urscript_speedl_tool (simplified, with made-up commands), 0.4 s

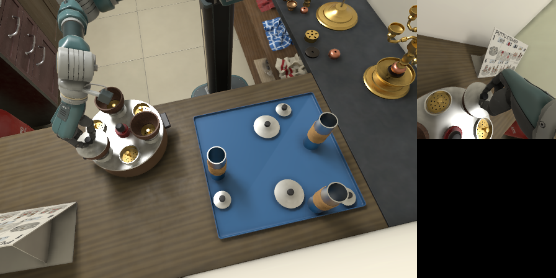R -374 624 297, -1 100 -3, -56 -3 -83, 7, tips 16 29 124, 17 57 126, 7 45 63, -10 43 56, -22 42 51. Base. Camera 811, -5 90 43, 100 5 0

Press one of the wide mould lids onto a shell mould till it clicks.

speedl(in_tool([0.001, 0.001, -0.004, 0.00, 0.00, 0.00]), a=5)
rq_move(230)
set_thumb([-0.005, -0.068, 0.022])
set_index([-0.010, 0.068, 0.030])
set_middle([0.000, 0.000, 0.000])
set_ring([0.000, 0.000, 0.000])
set_little([0.000, 0.000, 0.000])
set_base([0.000, 0.000, 0.000])
